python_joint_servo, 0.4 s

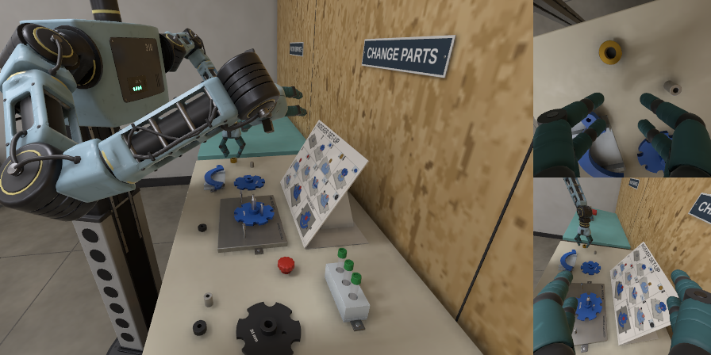R joints 36 43 -21 99 115 -80 17, 477 -115 1247, -1 93 -36, 96 12 27, 112, tips 19 -66 131, 19 66 131, -19 66 131, -19 -66 131. L joints 51 107 -106 122 -113 39 27, 204 453 924, 0 -1 -100, 100 5 0, 41, tips 19 28 131, 19 -29 131, -19 -28 131, -19 28 131. Torso joints 869. Base. Camera 571 -699 1378, -16 88 -44, 98 17 -1
right.servo_j([0.632, 0.754, -0.367, 1.734, 2.002, -1.393, 0.290])
right.gripper.move(0.112)
right.move_thumb(0.019, -0.066, 0.131)
right.move_index(0.019, 0.066, 0.131)
right.move_middle(-0.019, 0.066, 0.131)
right.move_ring(-0.019, -0.066, 0.131)
left.servo_j([0.891, 1.871, -1.847, 2.125, -1.980, 0.686, 0.463])
left.gripper.move(0.041)
left.move_thumb(0.019, 0.028, 0.131)
left.move_index(0.019, -0.029, 0.131)
left.move_middle(-0.019, -0.028, 0.131)
left.move_ring(-0.019, 0.028, 0.131)
torso.move(0.869)
base.move(0.000, 0.000, 0.000)

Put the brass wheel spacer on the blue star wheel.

right.servo_j([0.633, 0.754, -0.367, 1.733, 2.002, -1.393, 0.290])
left.servo_j([0.843, 1.858, -1.896, 1.948, -1.841, 0.543, 0.247])
left.move_thumb(0.019, 0.029, 0.131)
left.move_ring(-0.019, 0.027, 0.131)
